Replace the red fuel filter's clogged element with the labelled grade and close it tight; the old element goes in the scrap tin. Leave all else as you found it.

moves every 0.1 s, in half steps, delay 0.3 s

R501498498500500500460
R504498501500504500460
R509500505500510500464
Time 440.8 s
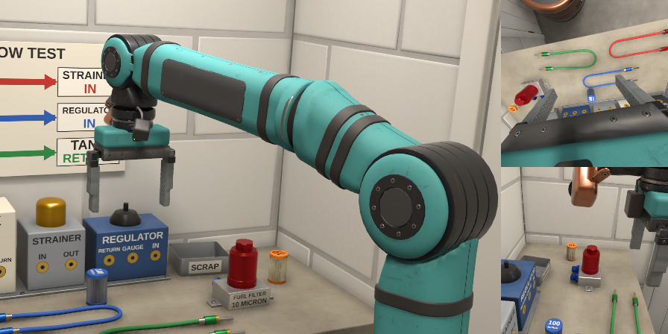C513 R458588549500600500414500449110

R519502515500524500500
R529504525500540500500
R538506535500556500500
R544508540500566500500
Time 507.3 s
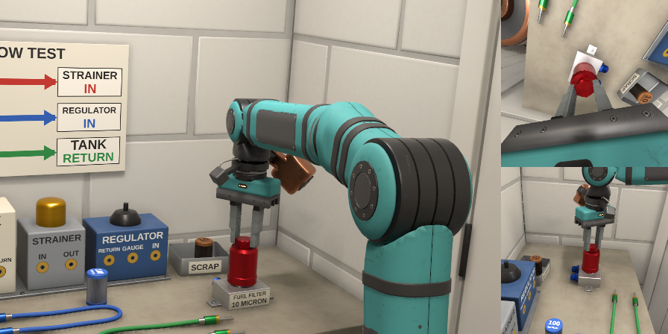C513 R506616597500600500422500563031

R498500496500632500500
R498500496500632500500
R498500496500632500500
R498500496500632500500
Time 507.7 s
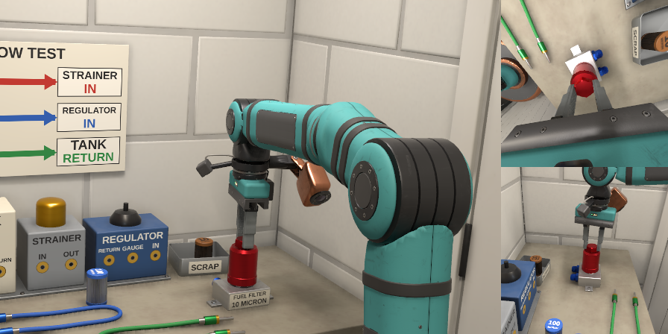C513 R506616597500600500490500600031

R498500496500624500500
R498500496500588500500
hold
hold
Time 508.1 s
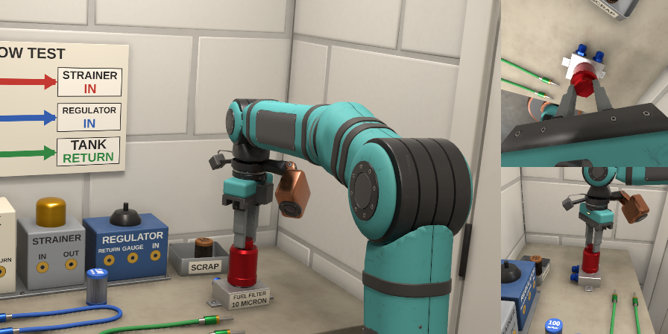C513 R506616597500600500571500571031

hold
hold
R500500497500498500515
R500498497500490500500
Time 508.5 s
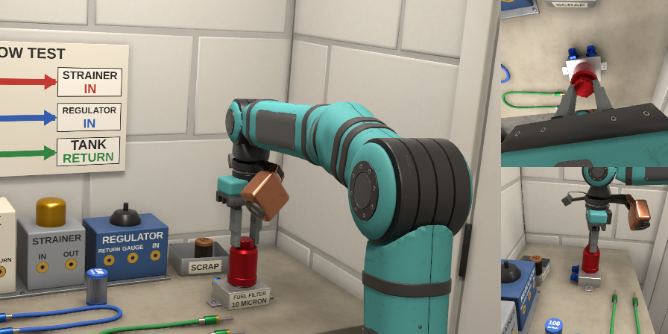C513 R506616597500600500583500556031

R500498497500474500500
R500496497500452500500
R500496497500418500500
R501496498500390500500
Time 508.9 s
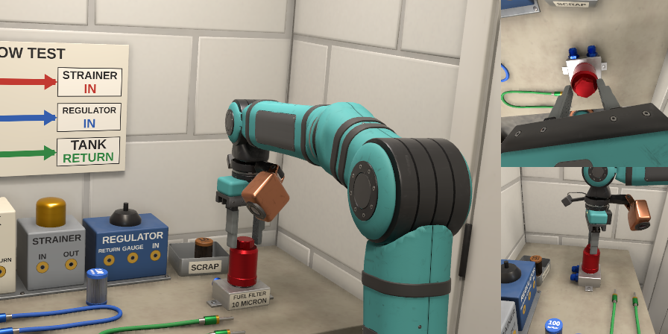C513 R505617597500600500580500560046

R501498498500370500500
R501498498500364500500
R500498497500362500500
R500496497500364500500
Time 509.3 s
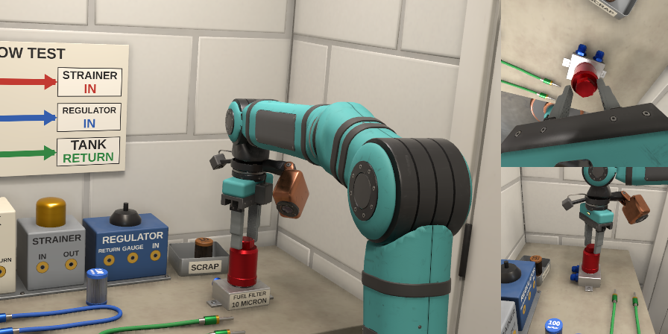C513 R506616597500600500533500595046

R500496497502364501500
R500498497502364501500
R501498498503362500500
R501498498503362500500
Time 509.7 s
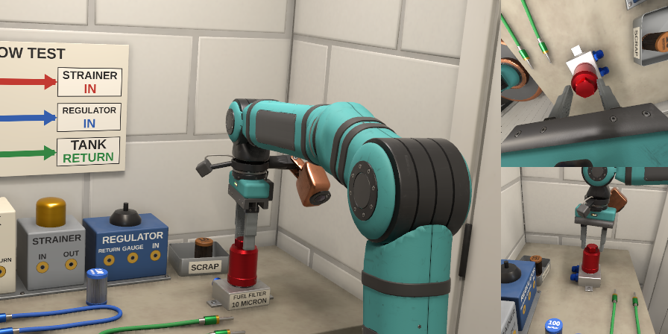C513 R506616597500600499452501588046

R500498497502364501500
R500498497500364500500
R500498497500364500500
R501498498500362500500
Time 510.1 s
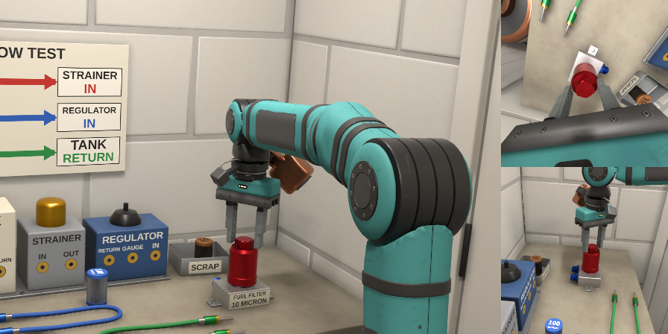C513 R506616597500600500403500523046

R501496498502362501500
R501496498502364501500
R500496497502364501500
R500498497500364500500
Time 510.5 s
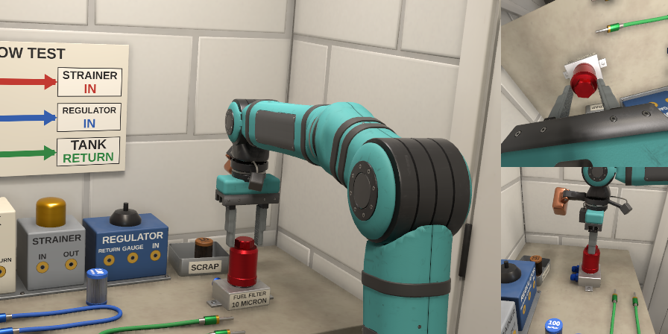C513 R506616597500600500418500443046

R500498497500362500500
R501498498497362500500
R501498498497362500500
R501498498500364500500
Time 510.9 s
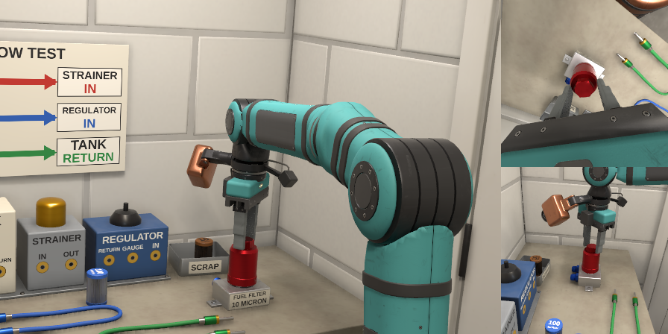C513 R506616597500600501487501401046

R500498497500364500500
R500496497500372500500
R498498499500410500500
R500498500500454500500
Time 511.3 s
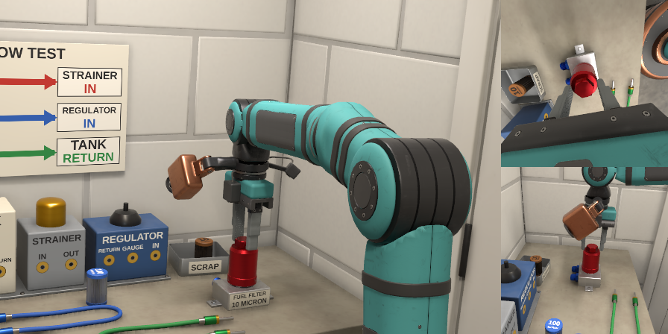C513 R506616597500600500565500424046

hold
hold
hold
R500498497500504500469
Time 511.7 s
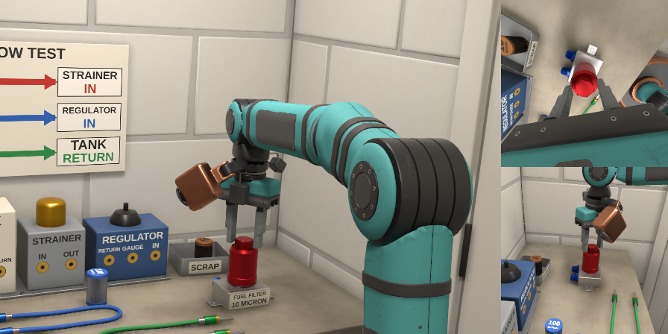C513 R506616597500600500589500455046

R500498497500510500500
R500498497500528500500
R500498497500550500500
R500498497500582500500
R500498497500610500500
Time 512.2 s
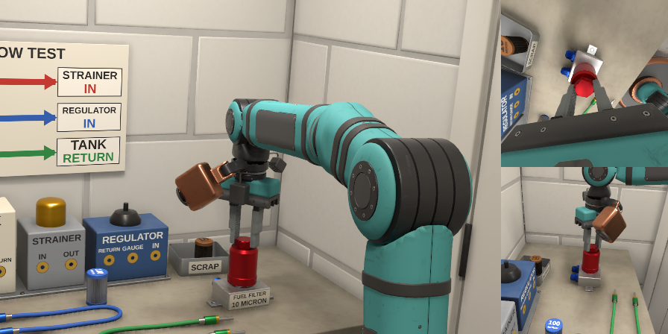C513 R506616597500600500588500452031

R500498497500628500500
R501498496500636500500
R501498496500638500500
R501498496500638500500
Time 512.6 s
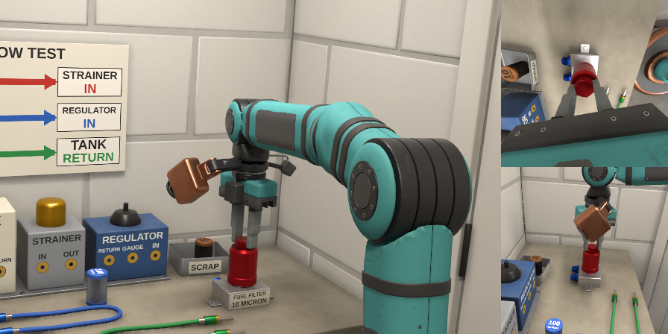C513 R505616597500600500553500415031

R501498496500636500500
R501498496500636500500
R501498496500636500500
R501498496500638500500
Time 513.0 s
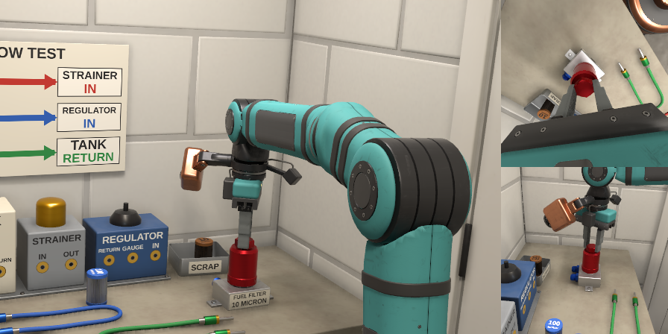C513 R505616597500600500472500404031

R501498496500638500500
R501498496500638500500
R501498496500636500500
R499498494500636500500
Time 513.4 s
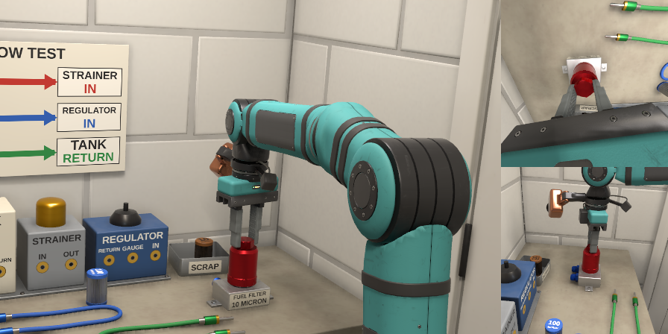C513 R506617597500600500410500456031

R499498494500636500500
R499498494500638500500
R499498494500638500500
R499498494500638500500
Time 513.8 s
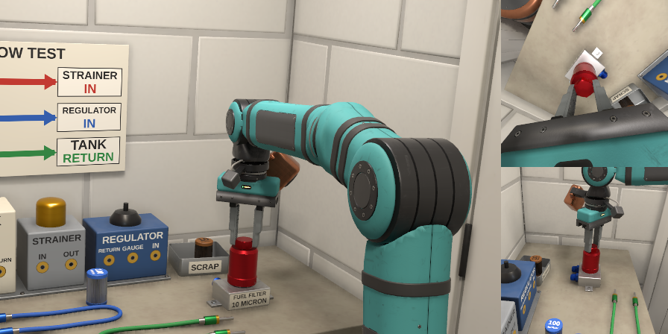C513 R506617597500600500407500537031

R499498494500636500500
R498498496500636500500
R498498496500636500500
R498498496500638500500
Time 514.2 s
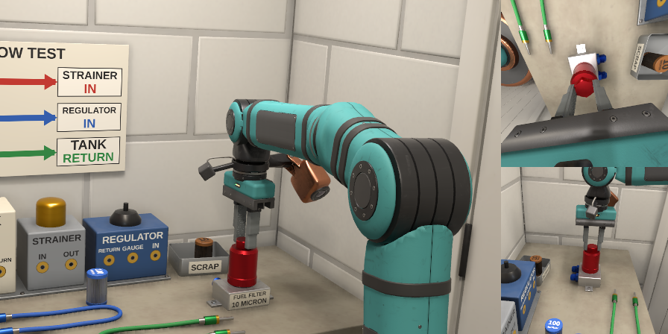C513 R506617597500600500465500594031

R498498496500638500500
R500498497500630500500
R500498497500590500500
R500498497500546500500
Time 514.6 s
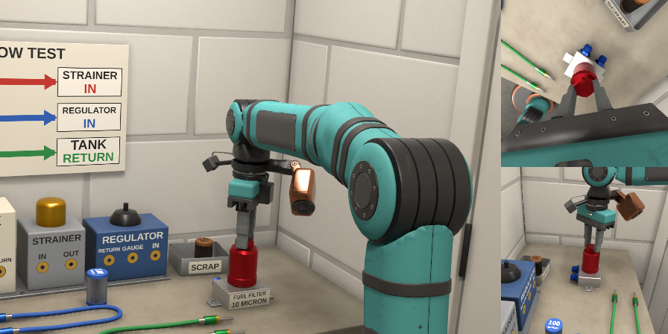C513 R506617597500600500546500589031

hold
hold
hold
R500498497500496500515
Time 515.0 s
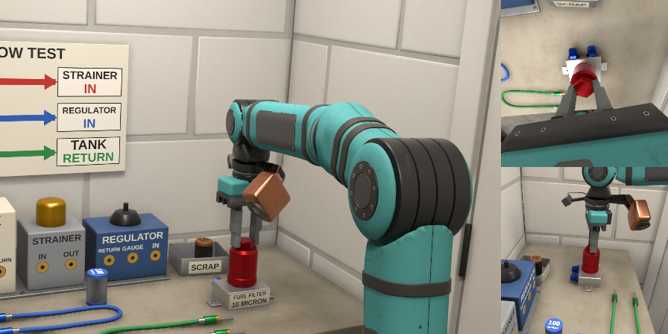C513 R506617597500600500583500555031

R500498497500490500500
R500498497500472500500
R500498497500452500500
R500498497500418500500
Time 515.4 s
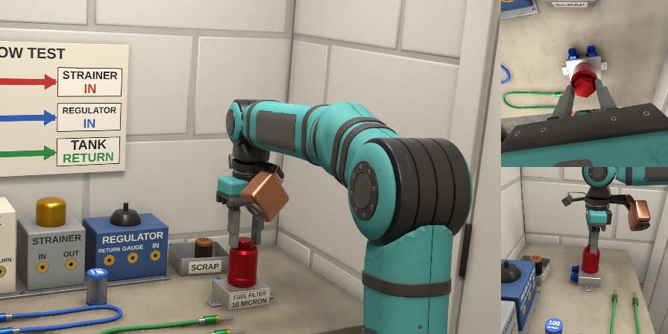C513 R506617597500600500582500557046

R500496497500390500500
R501496498500370500500
R501496498501364498500
R501498498501362498500
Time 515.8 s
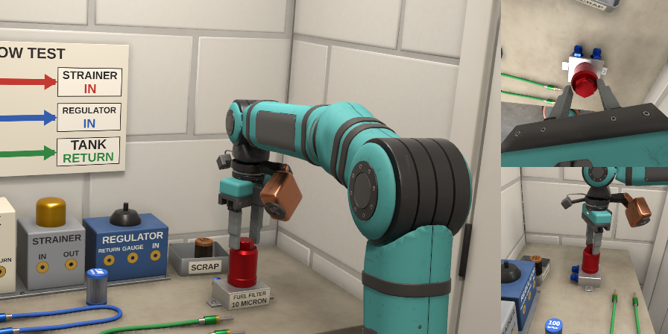C513 R505617597500600500551500586046

R500498497500364500500
R500498497500364500500
R500498497502364501500
R500498497502362501500
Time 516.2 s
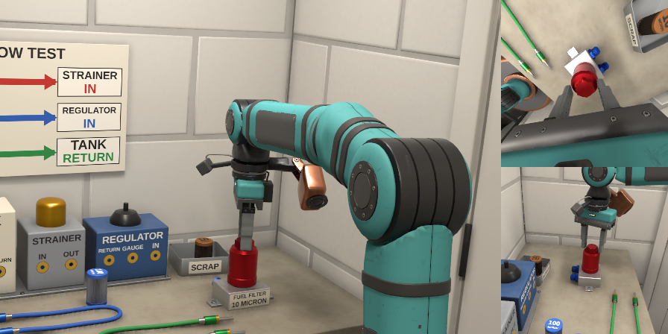C513 R506617597500600500471500596046

R500496497502362501500
R501498498502362501500
R501498498502364501500
R501498498502364501500
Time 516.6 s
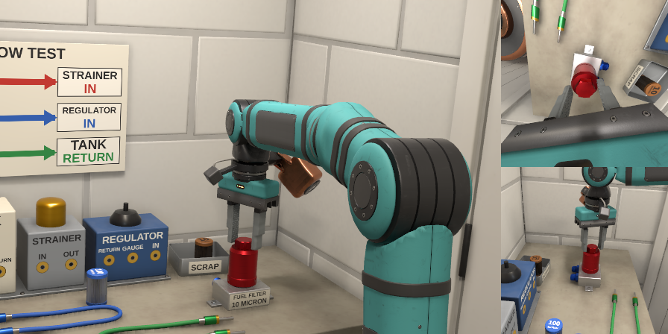C513 R506617597500600500409500542046

R500498497500364500500
R500498497500364500500
R500498497500362500500
R501496498502362501500
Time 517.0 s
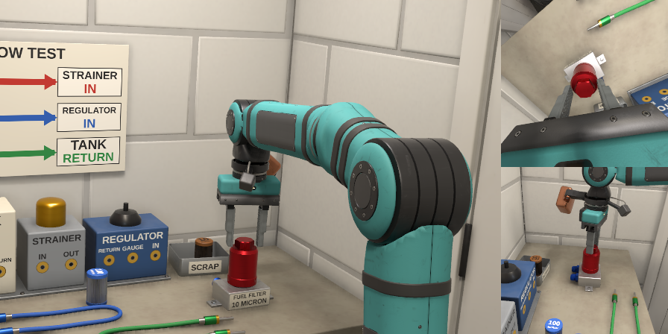C513 R506617597500600500408500461046

R501496498502362501500
R501496498500364500500
R500498497500364500500
R500498497499364502500
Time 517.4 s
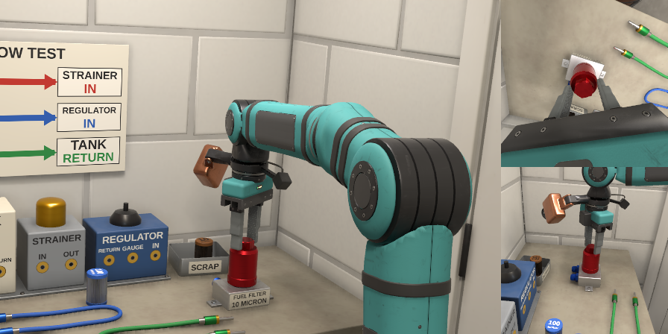C513 R506617597500600500467500406046

R500498497499364502500
R501498498498364499500
R500498500500370500500
R498498499500408500500
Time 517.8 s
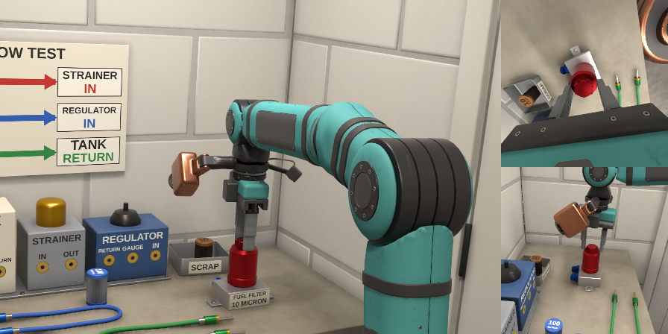C513 R506617597500600500547500412046

hold
hold
R501498498
hold
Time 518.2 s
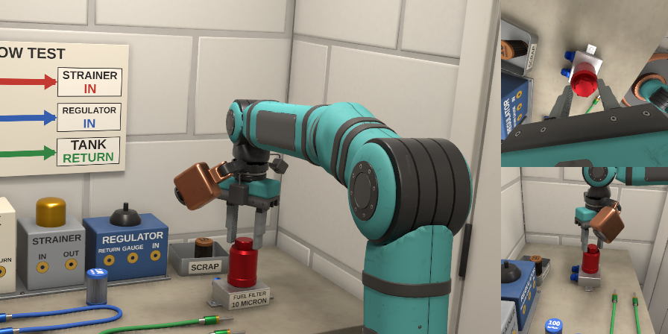C513 R505617597500600500589500455046

R501498498500500500469
R500496497500504500500
R500496497500510500500
R500496497500528500500
R500498497500548500500
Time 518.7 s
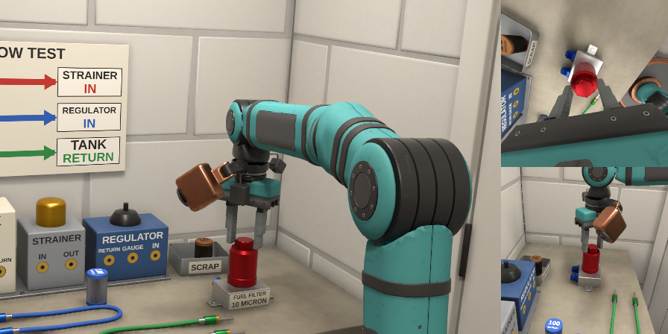C513 R506617597500600500589500455034

R500498497500582500500
R500498497500610500500
R500498497500630500500
R501498496500636500500
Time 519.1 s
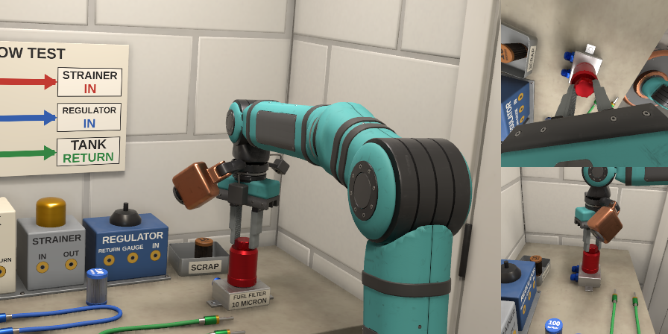C513 R505617597500600500579500438031

R501498496500636500500
R501498496500636500500
R501498496500636500500
R501498496500638500500
